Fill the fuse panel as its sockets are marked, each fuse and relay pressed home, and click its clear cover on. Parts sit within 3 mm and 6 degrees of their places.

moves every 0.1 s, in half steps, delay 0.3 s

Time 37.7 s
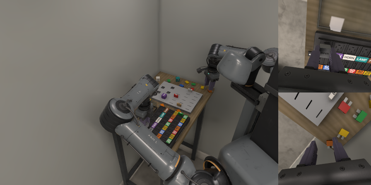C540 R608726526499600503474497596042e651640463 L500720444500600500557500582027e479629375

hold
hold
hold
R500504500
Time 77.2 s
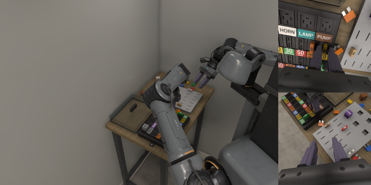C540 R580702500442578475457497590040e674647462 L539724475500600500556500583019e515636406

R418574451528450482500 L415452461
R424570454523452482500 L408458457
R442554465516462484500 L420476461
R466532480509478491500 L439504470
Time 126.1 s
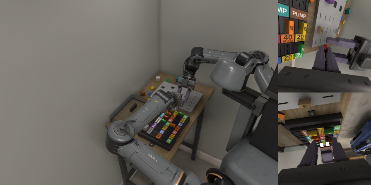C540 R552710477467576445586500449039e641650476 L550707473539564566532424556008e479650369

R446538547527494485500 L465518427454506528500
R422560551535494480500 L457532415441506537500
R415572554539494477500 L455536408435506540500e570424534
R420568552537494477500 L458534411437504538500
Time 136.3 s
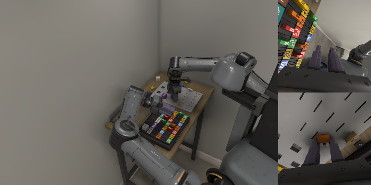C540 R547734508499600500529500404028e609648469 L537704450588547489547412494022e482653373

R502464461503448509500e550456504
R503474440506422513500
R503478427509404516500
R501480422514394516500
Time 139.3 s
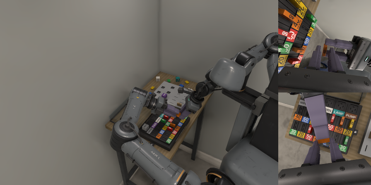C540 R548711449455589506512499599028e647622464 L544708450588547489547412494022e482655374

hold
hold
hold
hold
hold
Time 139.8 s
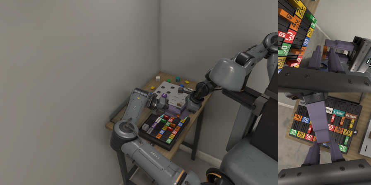C540 R548711449455589506512499599028e647622464 L545708450588547489547412494022e482656374

hold
hold
B501496504
B504484516
B508469531
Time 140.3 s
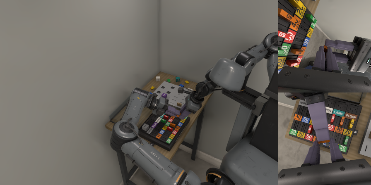C540 R548711449455589506512499599028e647622464 L545708450588547489547412494008e482656374

B511457543
B512452548
B512454546
B510462538
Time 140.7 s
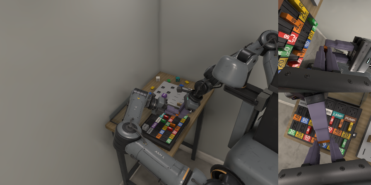C540 R547711452454589503506499600028e645622472 L544709453588547495547412497008e485656374

B506476525
hold
hold
hold
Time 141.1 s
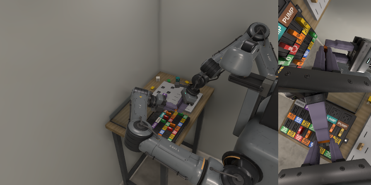C540 R546711461455589497493499600028e640622493 L543708462588547506547412503008e495656375

hold
hold
hold
L499500498
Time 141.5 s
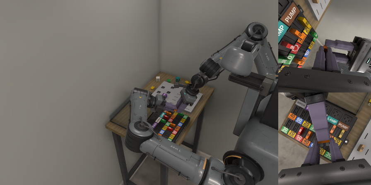C540 R545711460454589497492499600028e639622496 L542709461588547507547412503008e495656374

hold
hold
R500500500500500500511
hold
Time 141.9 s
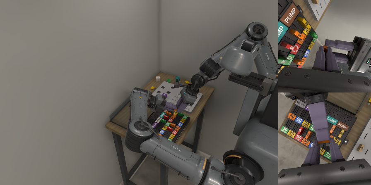C540 R546711461454589497492499600028e639622495 L542708461588547507547412503008e495656374

hold
hold
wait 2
R502498499 L498498501
R506490500 L489494499
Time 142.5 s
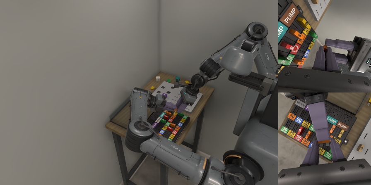C540 R546711461454589497492499600039e639622495 L542708461588547507547412503008e495656374

R508482506 L480490496499500503500
R509476516499504496500 L465488490494496508500
R503480535495512491500 L456492481485490518500
R487502568490524482500 L453506467470482535500
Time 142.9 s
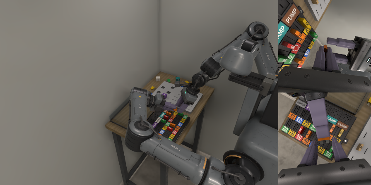C540 R547709461455589497492499600039e640622495 L541708461588547507547412504008e496655374

R473524595487534475500 L453518454461472553500
R466534613490538470500 L450522445458462563500
R462538620492542469500e415526497 L446522438459454566500
R461538623494544468500e403534492 L443522437466450568500
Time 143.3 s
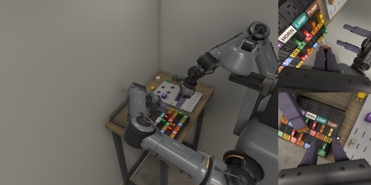C540 R546708472463593497506505600039e641621496 L531708455576565507562425523008e496646372

R464538619496544470500e394542485 L444520440471450566500
R466534606499540473500e394544474 L449518447480452561500
R473528585501532478500 L458520457487460551500
R483516552502520487500 L474526473494474532500
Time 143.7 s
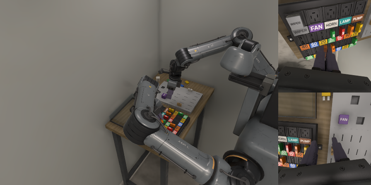C540 R537716499486599499538507592039e623627495 L519713442532595504572473564008e499631364

R491508524502510493500 L490530489499488515500
R497502509 L499526496499496504500
L502518499
L501508502500500500500
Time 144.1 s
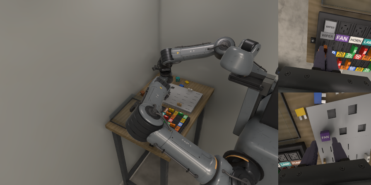C540 R533721514499600499557501582039e603635489 L511718434500600500558499582008e502625363

hold
L500500500
hold
hold
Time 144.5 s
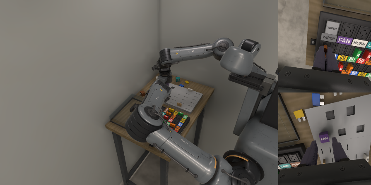C540 R532721515500600500558500582039e602636488 L511721434499600500557500582008e501627364

R500504500 L500502500
R498510501500498500500 L500506500
R498522501 L500508500
R500530500500498500500 L501508502
R500534500 L501510502
R500534500 L500512500
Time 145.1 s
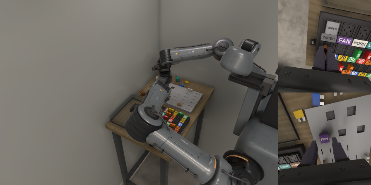C540 R532722515500600500557500582039e601636488 L511721434499600500557500582008e501627364

R500526500 L500516500
R500514500 L500520500
hold
hold
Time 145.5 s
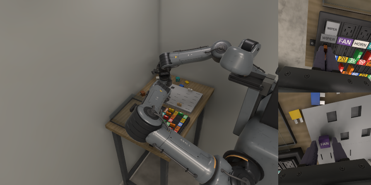C540 R532728515500600500556500583039e601640490 L511722434499600500557500582008e501628364

R503500501
hold
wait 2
R502498499
R504498499
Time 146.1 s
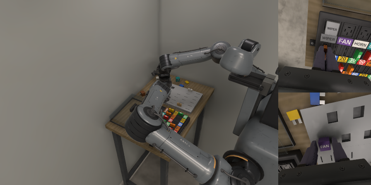C540 R532731515500600500556500583039e601641490 L511722434499600500557500582008e501628364

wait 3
R500500500500500500461 L500518500
L500514500
L500506500
L500498500
L500494500
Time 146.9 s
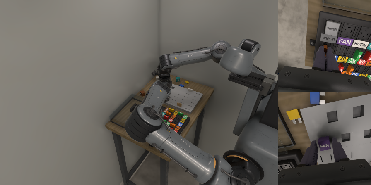C540 R532731515500600500556500583039e601641490 L511722434499600500557500582008e501628364

L500492500
L500494500
hold
hold
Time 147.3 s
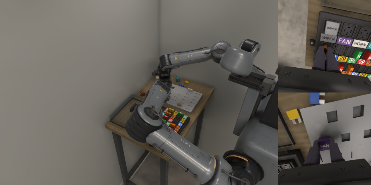C540 R532731515500600500556500583027e601641490 L511722434499600500557500582008e501628364

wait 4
R500502500
hold
hold
L498502501
L497504499
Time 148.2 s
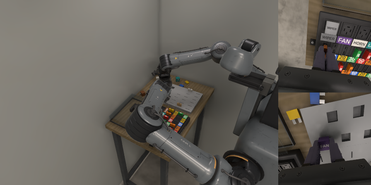C540 R532731515500600500556500583027e601641490 L511721434499600500557500582008e501627364

L499504498
L500506500
L500510500
L500514500
L500512500e501500504
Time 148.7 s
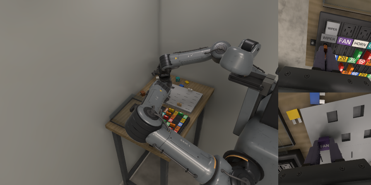C540 R532731515500600500556500583027e601641490 L511722434499600500557500582008e501628364

L500512500
R500500500
hold
hold
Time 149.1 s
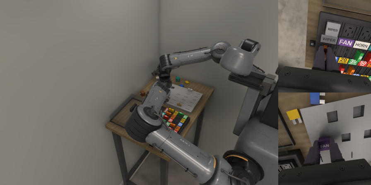C540 R532731515500600500556500583027e601641490 L511724434499600500557500582008e501628364

L502512499
L502518499
L502524499
L502530499
L502530499
hold
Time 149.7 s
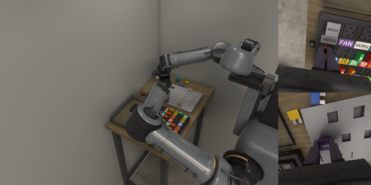C540 R532731515500600500556500583027e601641490 L511725434499600500557500582008e501629365

L502520499
L500512500
L500504500
L500498500
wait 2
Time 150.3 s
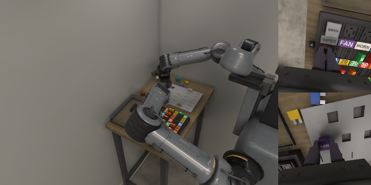C540 R532731515500600500556500583027e601641490 L511725434499600500557500582008e500629365

L500500500500500500500
hold
hold
hold
L500500500500500500511
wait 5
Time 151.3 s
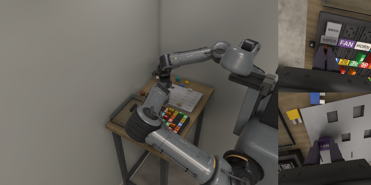C540 R532731515500600500556500583027e601641490 L511725434499600501557500582008e500629365

R500494500 L500496500
R500480500 L500486500
R499462496 L500472494
R495444491 L504460480499504498500
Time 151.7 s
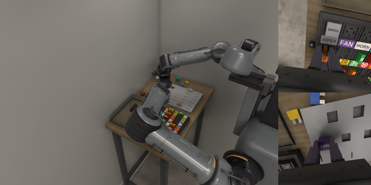C540 R532731515500600500556500583027e601641490 L511725434499600501557500582019e500629365

R489442474 L506456460499508498500
R477462444 L508462434500510500500
R465482413 L510470423500510500500
R455490389 L508478430497510499500
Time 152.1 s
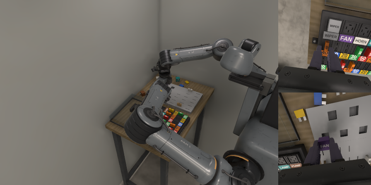C540 R531721513500600500556500583027e601637489 L511718431500600500558500581019e501626362

R450490380 L506486449497508499500
R449490378 L504494475
R450490375e454492444
R450490375e454484431 L500500500
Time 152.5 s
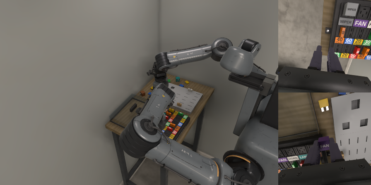C540 R523717493500600500556500583027e597633483 L513712416500600500564500577019e498622347

R453492385e458488430
R462496405 Le504494499
R473504431
R484518465
